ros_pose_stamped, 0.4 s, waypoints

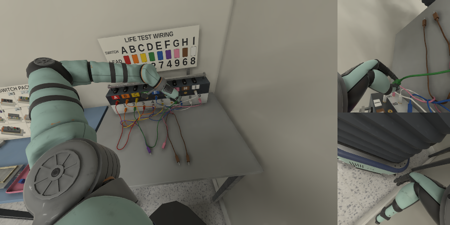R 57 -299 383, -21 -43 -88, 50 72 -47, 81, tips 13 -10 103, 18 89 104, 3 90 105. L 487 354 985, 40 8 -91, -21 98 -1, 0, tips 7 -31 103, 14 -49 105, 6 -38 52. Base. Head 41 37. Camera 138 58 1346, 51 52 -68, 65 -76 -10
right_pose: {position: {x: 0.0568, y: -0.2991, z: 0.3829}, orientation: {x: -0.281, y: -0.928, z: 0.242, w: 0.040}}
right_gripper: {position: 0.0806}
right_thumb: {thumb_x: 0.0126, thumb_y: -0.0104, thumb_z: 0.1033}
right_index: {index_x: 0.0178, index_y: 0.0890, index_z: 0.1043}
right_middle: {middle_x: 0.0034, middle_y: 0.0897, middle_z: 0.1053}
left_pose: {position: {x: 0.4868, y: 0.3541, z: 0.9847}, orientation: {x: -0.106, y: 0.972, z: 0.020, w: 0.207}}
left_gripper: {position: 0.0000}
left_thumb: {thumb_x: 0.0072, thumb_y: -0.0314, thumb_z: 0.1034}
left_index: {index_x: 0.0136, index_y: -0.0491, index_z: 0.1050}
left_middle: {middle_x: 0.0057, middle_y: -0.0375, middle_z: 0.0523}
base: {forward: 0.0000, left: 0.0000, turn_left: 0.000}
head: {pan: 0.712, tilt: 0.640}

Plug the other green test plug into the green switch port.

right_pose: {position: {x: 0.0570, y: -0.2993, z: 0.3828}, orientation: {x: -0.281, y: -0.928, z: 0.242, w: 0.040}}
right_thumb: {thumb_x: 0.0126, thumb_y: -0.0103, thumb_z: 0.1033}
right_middle: {middle_x: 0.0034, middle_y: 0.0896, middle_z: 0.1053}
left_pose: {position: {x: 0.4561, y: 0.4180, z: 0.9844}, orientation: {x: -0.237, y: 0.949, z: 0.049, w: 0.200}}
left_thumb: {thumb_x: 0.0094, thumb_y: -0.0483, thumb_z: 0.0965}
left_index: {index_x: 0.0169, index_y: -0.0308, index_z: 0.0971}
left_middle: {middle_x: 0.0057, middle_y: -0.0377, middle_z: 0.0531}
base: {forward: 0.0000, left: 0.0001, turn_left: 0.000}
